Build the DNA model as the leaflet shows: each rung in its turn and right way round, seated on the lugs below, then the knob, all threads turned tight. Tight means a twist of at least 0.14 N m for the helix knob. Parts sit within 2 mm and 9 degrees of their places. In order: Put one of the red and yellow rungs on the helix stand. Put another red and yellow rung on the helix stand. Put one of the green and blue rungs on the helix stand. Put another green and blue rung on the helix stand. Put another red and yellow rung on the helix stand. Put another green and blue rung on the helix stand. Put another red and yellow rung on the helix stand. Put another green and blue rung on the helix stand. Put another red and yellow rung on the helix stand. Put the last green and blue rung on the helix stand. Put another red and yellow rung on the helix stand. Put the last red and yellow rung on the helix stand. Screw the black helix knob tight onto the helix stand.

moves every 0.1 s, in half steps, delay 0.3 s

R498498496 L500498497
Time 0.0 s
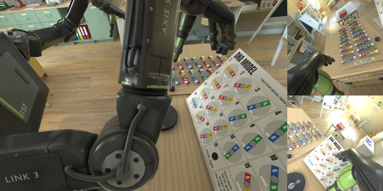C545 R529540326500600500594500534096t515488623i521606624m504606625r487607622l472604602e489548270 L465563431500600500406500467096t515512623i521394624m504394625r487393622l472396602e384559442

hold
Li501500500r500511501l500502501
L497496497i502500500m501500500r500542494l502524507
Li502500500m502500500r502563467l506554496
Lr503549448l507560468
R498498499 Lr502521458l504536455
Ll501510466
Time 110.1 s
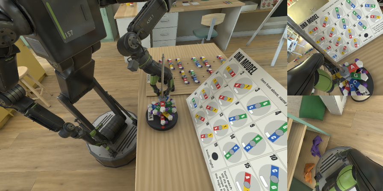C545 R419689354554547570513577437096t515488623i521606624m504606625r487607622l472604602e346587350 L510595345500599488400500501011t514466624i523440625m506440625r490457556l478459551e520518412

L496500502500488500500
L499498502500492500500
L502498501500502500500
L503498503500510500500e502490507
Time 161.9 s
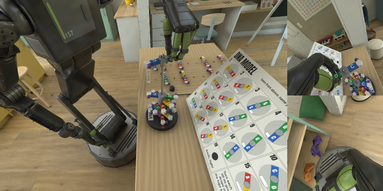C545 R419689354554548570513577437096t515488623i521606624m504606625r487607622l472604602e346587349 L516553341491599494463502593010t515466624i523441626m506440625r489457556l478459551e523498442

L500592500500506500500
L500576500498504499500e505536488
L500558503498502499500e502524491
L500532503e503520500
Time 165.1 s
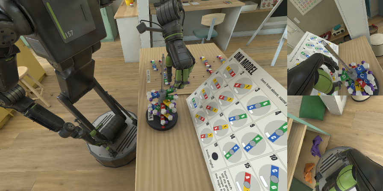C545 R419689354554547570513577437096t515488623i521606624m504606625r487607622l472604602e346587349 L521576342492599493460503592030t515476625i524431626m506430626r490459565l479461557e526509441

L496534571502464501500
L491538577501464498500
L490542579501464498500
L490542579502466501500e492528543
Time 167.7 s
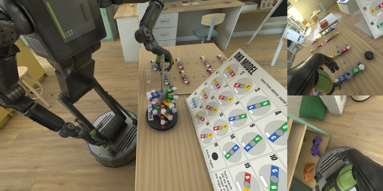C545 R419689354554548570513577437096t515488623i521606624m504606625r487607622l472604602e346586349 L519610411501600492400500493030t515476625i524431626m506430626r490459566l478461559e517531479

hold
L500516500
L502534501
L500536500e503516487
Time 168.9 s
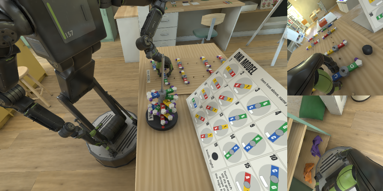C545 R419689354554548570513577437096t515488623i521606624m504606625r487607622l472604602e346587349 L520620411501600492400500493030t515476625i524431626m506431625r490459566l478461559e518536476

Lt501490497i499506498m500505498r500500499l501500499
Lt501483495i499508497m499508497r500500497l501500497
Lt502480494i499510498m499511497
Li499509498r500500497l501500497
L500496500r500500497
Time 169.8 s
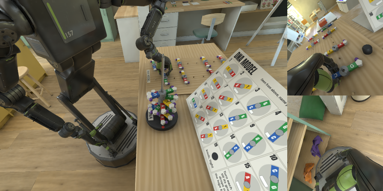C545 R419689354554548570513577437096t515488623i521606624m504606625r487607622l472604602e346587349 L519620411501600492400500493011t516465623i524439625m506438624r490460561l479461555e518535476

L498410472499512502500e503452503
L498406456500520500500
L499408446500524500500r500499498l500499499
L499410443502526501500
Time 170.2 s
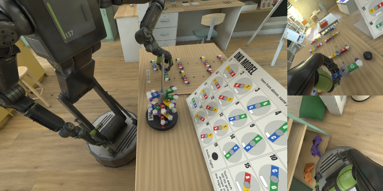C545 R419689354554548570513577437096t515488623i521606624m504606625r487607622l472604602e346587349 L520609410500600491400500494011t516464623i523439625m506438624r490460559l479460553e518531478

L499408443502526501500
L499408443500524500500r499499499e508448473
L499408443500522500500e508446470
L499408443500522500500e505446470
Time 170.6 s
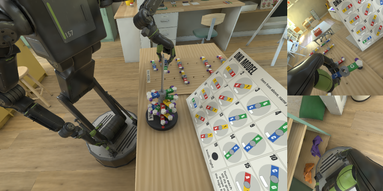C545 R419689354554548570513577437096t515488623i521606624m504606625r487607622l472604602e346587349 L519589399499600491401500511011t516464623i523439625m506438624r490458556l478459551e519521476

L498408442500520500500
L499410443500516500500
L499410443499516502500
L499412441499516502500
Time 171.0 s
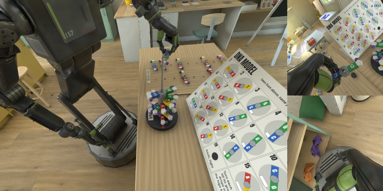C545 R419689354554548570513577437096t515488623i521606624m504606625r487607622l472604602e346587349 L519570387497600492404500528011t516464623i523439625m506438624r490457556l478458551e521510470

L498420432498516499500
L498434424498516499500e500460439
L497452418500516500500
L497468415500516500500
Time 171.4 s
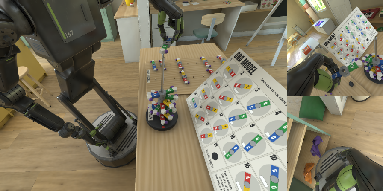C545 R419689354554548570513577437096t515488623i521606624m504606625r487607622l472604602e346587349 L519551375496600493408499539011t516464623i523439625m506438624r489457556l478458551e522501462

L497486415498516499500
L499498419498514499500
L500504433499510502500
L498504451497506500500e497500458
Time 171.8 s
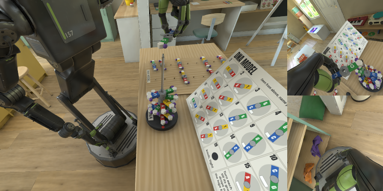C545 R419689354554548570513577437096t515488623i521606624m504606625r487607622l472604602e346587349 L518540358495600493414499550011t516464623i523439625m506438624r489457556l478458551e522494447

L498502475498504499500
hold
L500498503
hold
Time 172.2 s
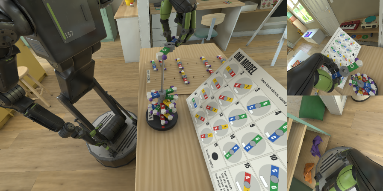C545 R419689354554547570513577437096t515488623i521606624m504606625r487607622l472604602e346587349 L518541343494600493418499557011t516464623i523439625m506438624r489457556l478458551e522494435

hold
hold
hold
L499500504
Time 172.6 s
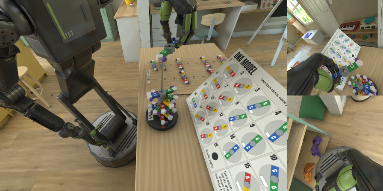C545 R419689354554548570513577437096t515488623i521606624m504606625r487607622l472604602e346587349 L518541342495600493418500558011t516464623i523439625m506438624r489457556l478458551e521494434

hold
L500498503
hold
hold
L497498503
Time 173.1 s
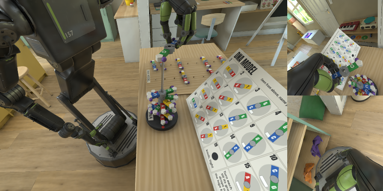C545 R419689354554548570513577437096t515488623i521606624m504606625r487607622l472604602e346587349 L518541342495600493418500558011t516464623i523439625m506438624r489457556l478458551e521494434

L495500503497498500500
L493500505
L492502506496498502500
L490502505
L490502505497498500500
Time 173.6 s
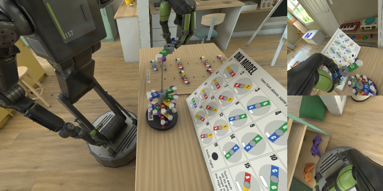C545 R419689354554547570513577437096t515488623i521606624m504606625r487607622l472604602e346587349 L517541342495600492418500557011t516464623i523439625m506438624r489457556l478458551e521494434

L490502505497498500500t501484494i499510496
L492502506497498500500
L493502505
L493504505
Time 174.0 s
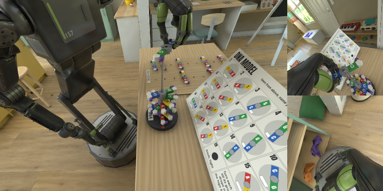C545 R419689354554548570513577437096t515488623i521606624m504606625r487607622l472604602e346587349 L515542343495599490417501556011t516464623i523439625m506438624r489457556l478458551e522495435

L493508505
L497510503
L499510502
L500508503
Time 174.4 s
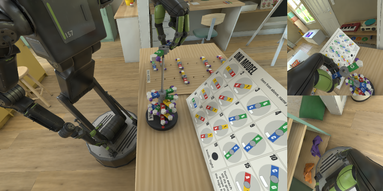C545 R419689354554548570513577437096t515488623i521606624m504606625r487607622l472604602e346587349 L514543344495599489417502555011t515465623i524439625m506438624r489457556l478458551e522495436

L500506503
L500506503
L500504503
L500502503
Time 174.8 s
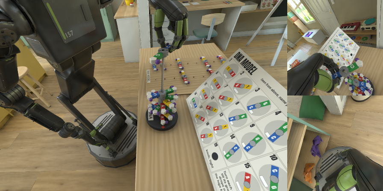C545 R419689354554548570513577437096t515488623i521606624m504606625r487607622l472604602e346587349 L514545344495599489417501555011t515465623i524439625m506438624r489457556l478458551e522496436

L500502503
L500502500
L500502497
hold
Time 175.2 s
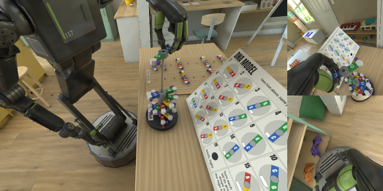C545 R419689354554547570513577437096t515488623i521606624m504606625r487607622l472604602e346587349 L514546344494599489417502555011t515465623i524439625m506438624r489457556l478458551e523497436

L501502498
L503502500498500499500
L500502503
L496500505
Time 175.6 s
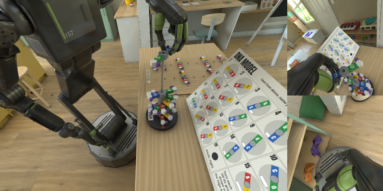C545 R419689354554548570513577437096t515488623i521606624m504606625r487607622l472604602e346587349 L514547344494599489417501555011t515465623i524439625m506438624r489457556l478458551e523497436

L493500508
L495502506
hold
L503502500
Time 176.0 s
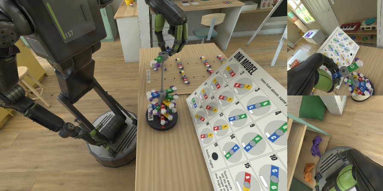C545 R419689354554547570513577437096t515488623i521606624m504606625r487607622l472604602e346587349 L514548344495599489417502555011t515465623i524439625m506438624r489457556l478458551e523498436

L505502497
L504502498
L502502501
L497502503
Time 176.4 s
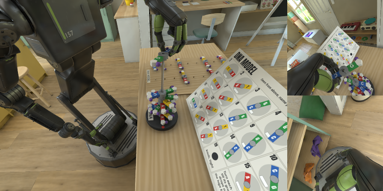C545 R419689354554547570513577437096t515488623i521606624m504606625r487607622l472604602e346587349 L514548344495599488417502555011t515465623i524439624m506438624r489457556l478458551e523498436

L497502503
hold
L500500503
hold
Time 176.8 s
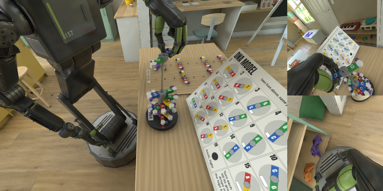C545 R419689354554547570513577437096t515488623i521606624m504606625r487607622l472604602e346587349 L514549344495599489417502555011t515465623i524439624m506438624r489457556l478458551e523499436

hold
L499526502e501506496
L502554501e505522494
L502576501502502501500e510538495
